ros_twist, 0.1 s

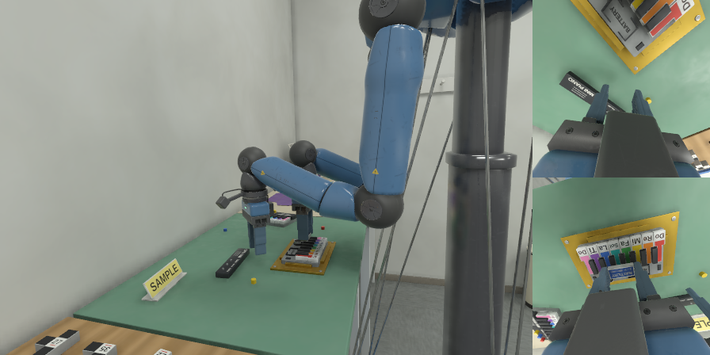R 298 20 868, 0 0 -100, 1 100 0, 45. L 402 135 861, 0 0 -100, -61 79 0, 44. Base. Camera 95 885 1161, 34 -93 -15, -94 -33 -5

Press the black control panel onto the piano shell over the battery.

right_twist: {linear: {x: 0.093, y: 0.101, z: -0.029}, angular: {x: -0.05, y: 0.01, z: 0.08}}
right_gripper: {position: 0.036}
left_twist: {linear: {x: 0.180, y: 0.046, z: -0.031}, angular: {x: -0.03, y: -0.02, z: -1.39}}
left_gripper: {position: 0.044}
cmd_vel: {linear: {x: 0.000, y: 0.000}, angular: {z: 0.00}}
